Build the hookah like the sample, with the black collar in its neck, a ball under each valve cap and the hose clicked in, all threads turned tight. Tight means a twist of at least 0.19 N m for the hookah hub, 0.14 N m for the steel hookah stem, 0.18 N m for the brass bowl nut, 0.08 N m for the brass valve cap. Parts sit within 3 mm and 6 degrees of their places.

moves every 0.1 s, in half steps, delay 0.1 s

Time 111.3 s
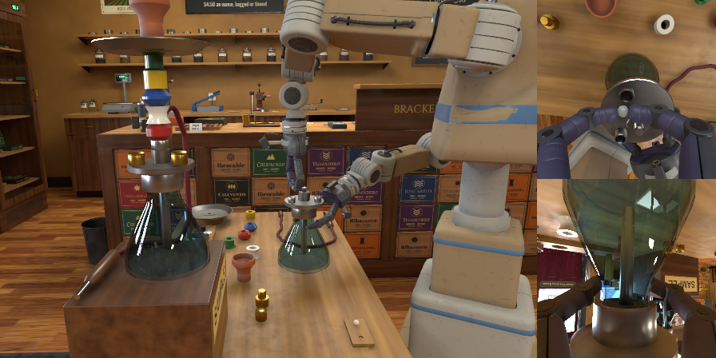C512 R524585496423546456550500413048t500467646i500532646e631547550 L517563491500600500483500598007t500509629i500485630e520470442

hold
hold
hold
L502498496
hold
hold
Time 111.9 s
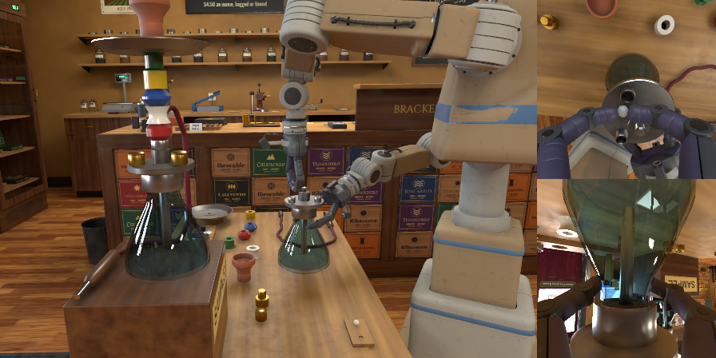C512 R524585496423546456550500413048t500467646i500532646e631547550 L517563491500600501482499598007t500509629i500485630e520470442

hold
L498500504498500501500
L492504506
L494504505
L497504503
L501508502
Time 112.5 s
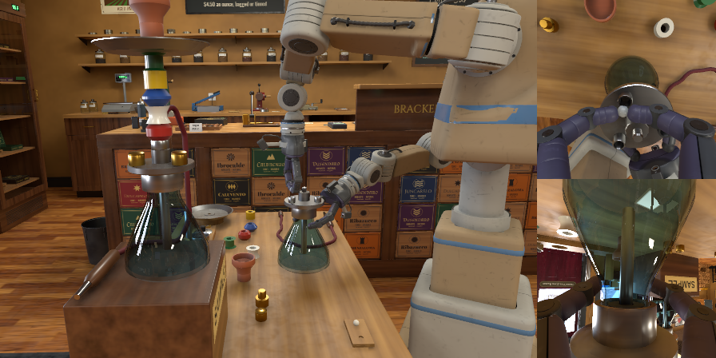C512 R524585496423546456550500413048t500467646i500532646e631547550 L515564492500600500482500598007t500509629i500485630e521471444

L503512500
L503512500
L502510499
hold
L502500499
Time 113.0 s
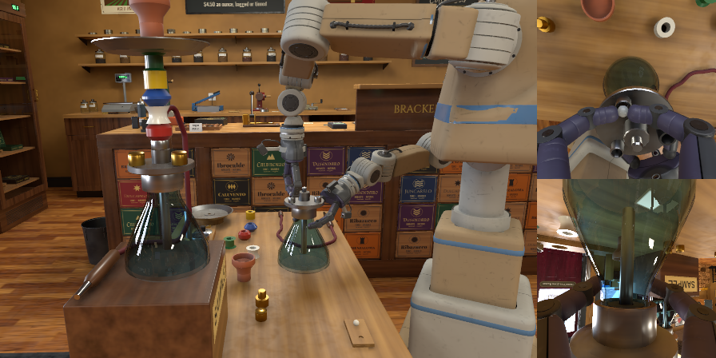C512 R524585496423546456550500413048t500467646i500532646e631547550 L515567492500600500483500598007t500509629i500485630e521473444

hold
hold
Lt500499500i500502499
Li500501500
Lt500501500i500499500
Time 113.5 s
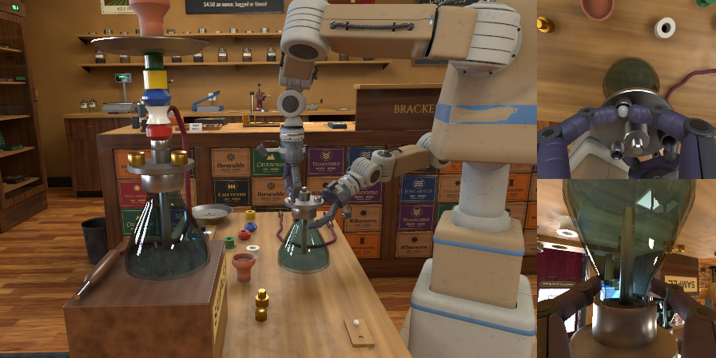C512 R524585496423546456550500413048t500467646i500532646e631547550 L515567492500600500482500598008t500509630i500485630e521473444

Lt500503500i500497500
Lt500504500i500496500
hold
Lt500505500i500499500
Lt500505500i500501500
hold
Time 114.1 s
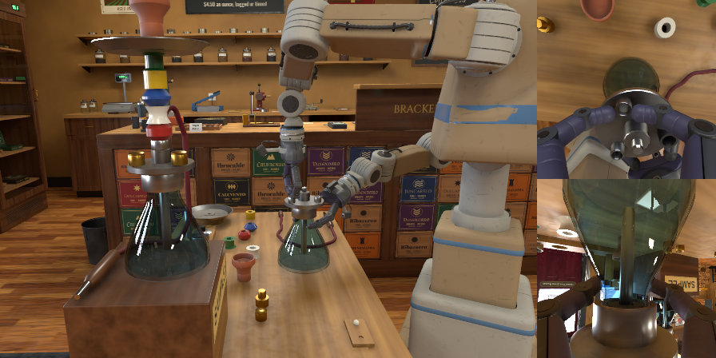C512 R524585496423546456550500413048t500467646i500532646e631547550 L515567492500600500483500598017t500515630i500481630e521473444

hold
hold
L505472493500498500500t500502501i500499501
L510452478502496499500
L523468444503490500500t500501500
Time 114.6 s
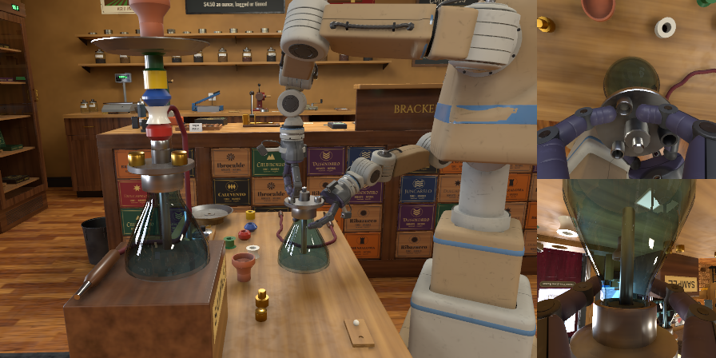C512 R524585496423546456550500413048t500467646i500532646e631547550 L516564491500600500482500598020t500518630i500482630e520470441

L534500408504484499500
L540528393503482497500
L542546388503484497500
L543556393500486497500
L542558398499486498500e500538423
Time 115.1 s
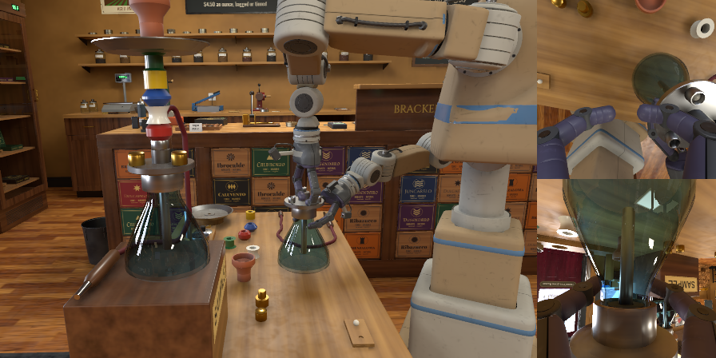C512 R524585496423546456550500413048t500467646i500532646e631547550 L524569467500600504469496595021t500519630i500481631e516476416

L544562397499486498500e508540420
L542562398499486498500e515544422
L544566397497486500500e519548418
L542564401497488500500e526544423
L540560405497488500500e537548416
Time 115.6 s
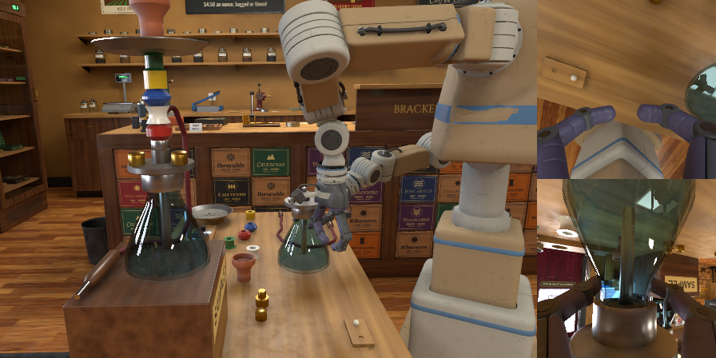C512 R524585496423546456550500413048t500467646i500532646e631547550 L535586441501600502457498590021t500519630i500481631e520487395

L538556412497488503500e542546420
L530544430497490503500
L521530451497492503500
L512512477
hold
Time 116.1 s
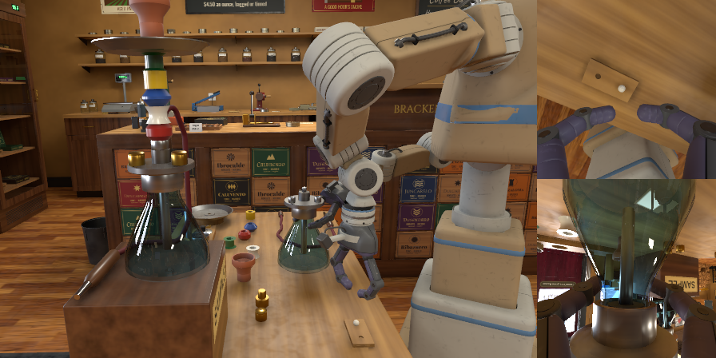C512 R524585496423546456550500413048t500467646i500532646e630547550 L542598422500600500449500586021t500519630i500481631e528494382

hold
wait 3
L503498503
hold
hold
L501496502
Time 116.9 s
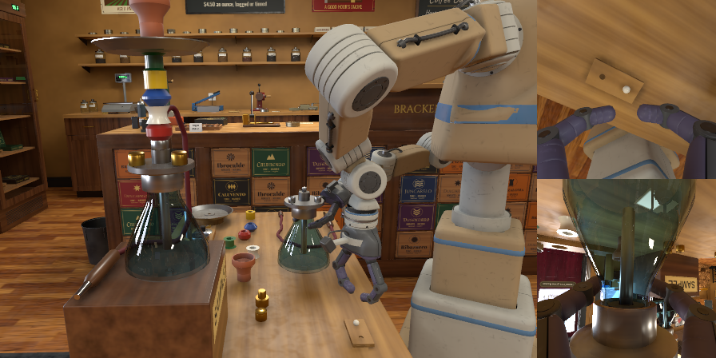C512 R524585496423546456550500413048t500467646i500532646e630547550 L542598422499600500449500586021t500519630i500481631e528494382

hold
L501500502
L503520500
L503540500
L503552500
L503552500502500499500e508536506
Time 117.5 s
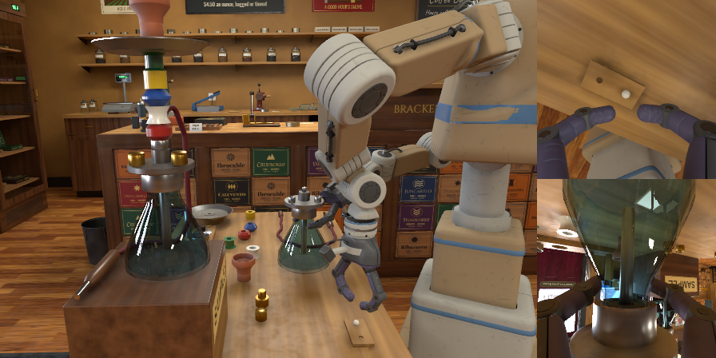C512 R524585496423546456550500413048t500467646i500532646e630547550 L542605423500600500449500586021t500519630i500481631e527498384

L503540500e510530499
L503524500e505518503
L500514500
L503514500
L503508500
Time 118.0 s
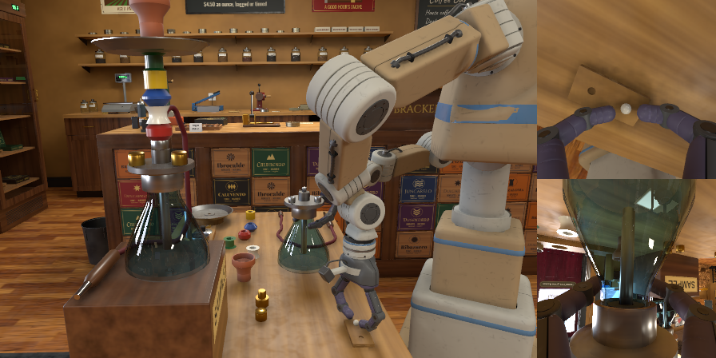C512 R524585496423546456550500413048t500467646i500532646e630547550 L542613422500600500449500586021t500519630i500481631e529503385

hold
hold
Lt500495500i500505500
hold
hold
Lt500497500i500505500
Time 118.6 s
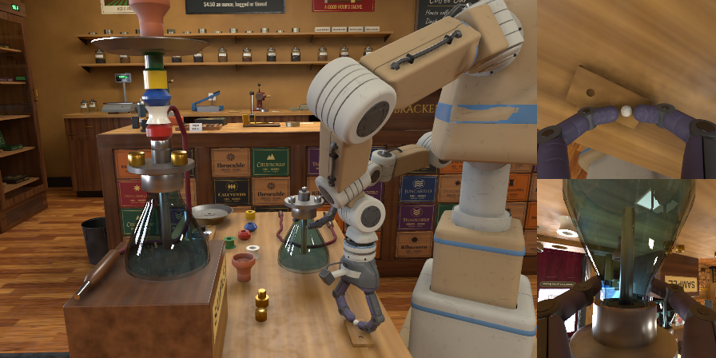C512 R524585496423546456550500413048t500467646i500532646e630547550 L542613423500600500449500586012t500514630i500486630e529503385

Li500504500
Lt500497500i500504500
Lt500501500i500501500
Lt500500499i500503498
Lt500498498i500506497
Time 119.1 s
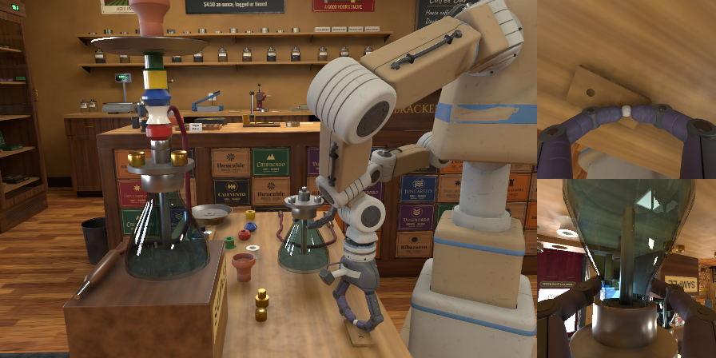C512 R524585496423546456550500413048t500467646i500532646e630547550 L542613422500600500449500586008t500513630i500488630e529503385

Lt500496497i500507496
Lt500496498i500506497
Lt500495498i500506497
L501494502
L503484500
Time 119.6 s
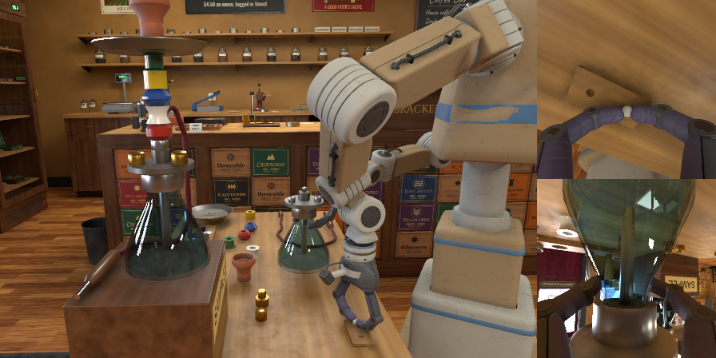C512 R524585496423546456550500413048t500467646i500532646e630547550 L542613423500600500449500586006t500512629i500490629e529503385

L501468504500502500500i500507497
L499450514500508500500
L497434534499518498500
L498418557497528500500
L494410576498534501500
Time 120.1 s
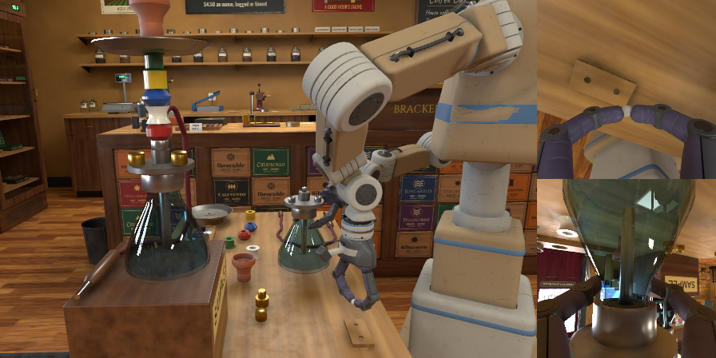C512 R524585496423546456550500413048t500467646i500532646e630547550 L542600429500600501460500592005t500512629i500490630e525498388

L491410589500536500500
L491416594500536500500e461452602
L491420600499534498500
L490424606499532498500
L490432606500528500500e489438607
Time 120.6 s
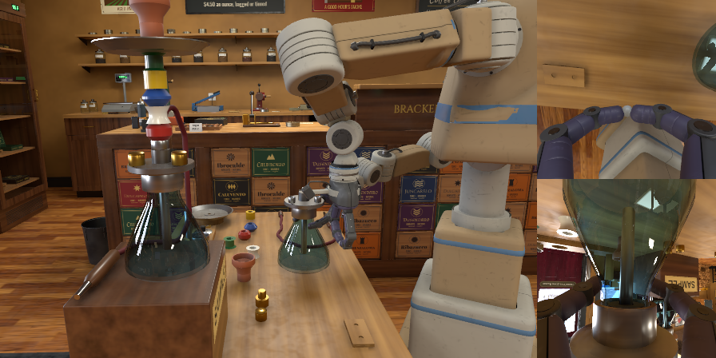C512 R524585496423546456550500413048t500467646i500532646e630547550 L539579454501600501490499599005t500512629i500490630e516486412

L489436607500528500500e496438606
L487438611500526500500e506442597
L487444611500524500500e515444592
L486452607501522502500e523450588
L489468586500516500500e523472570
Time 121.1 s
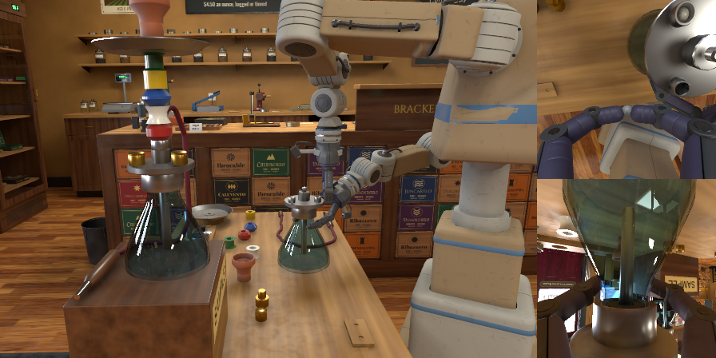C512 R524585496423546456550500413048t500467646i500532646e631548550 L535565482500600500512500599005t500512629i500490630e519471437

L490484566500512500500
L494500536
L499502514501502502500
hold
hold
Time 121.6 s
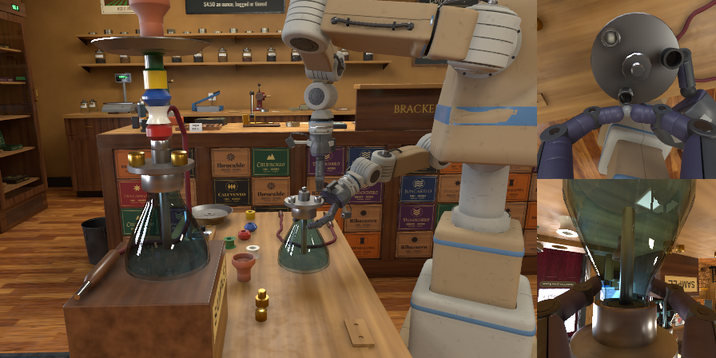C512 R524585496423546456550500413048t500467646i500532646e631548550 L533563491500600500518500598005t500512629i500490630e521469445

hold
hold
hold
L502498496
hold
hold
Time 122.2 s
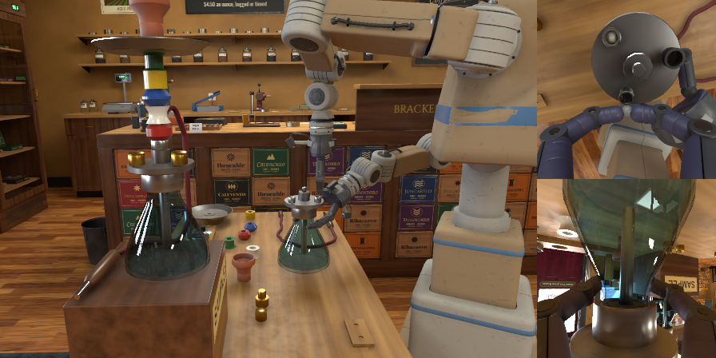C512 R524585496423546456550500413048t500467646i500532646e630548550 L533563491500600500518500598005t500512629i500490630e521469445

hold
L498502501
L494506502
L496512501
L500514500
L502512499
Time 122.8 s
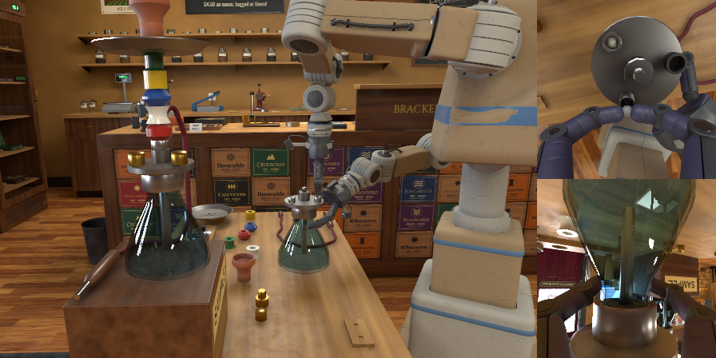C512 R524585496423546456550500413048t500467646i500532646e630548550 L532565491500600500518500598005t500512629i500490630e521471445

L502510499
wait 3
Lt500498499i500504498
Lt500500501i500501500
Lt500502500i500498500
Lt500505500i500496500
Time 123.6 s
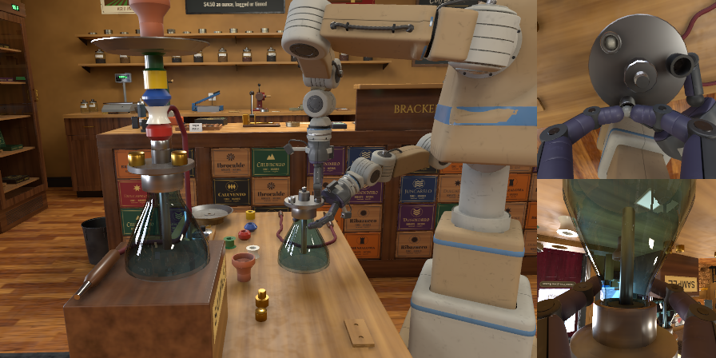C512 R524585496423546456550500413048t500467646i500532646e630548550 L532567491500600500518500598007t500512629i500489630e521472445

Lt500505500i500495500
Lt500504500
Li500496500
Li500498500
Lt500500501
Lt500500501i500499501
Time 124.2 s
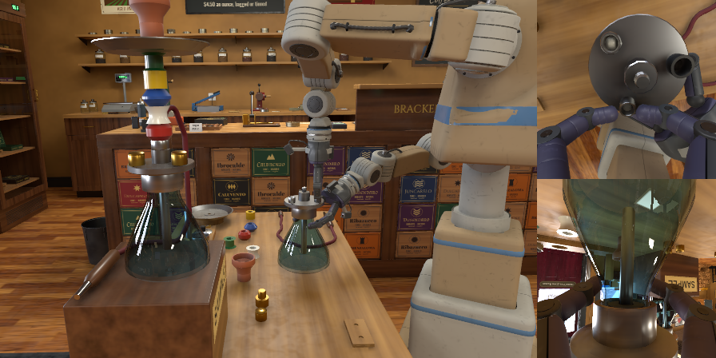C512 R524585496423546456550500413048t500467646i500532646e630548550 L532567491500600500518500598018t500518630i500483630e521472445

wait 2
L502474496500496500500
L497454487500490500500
L480454462500470500500
L462466430500450500500e484474429
L450484411500440500500e483474409
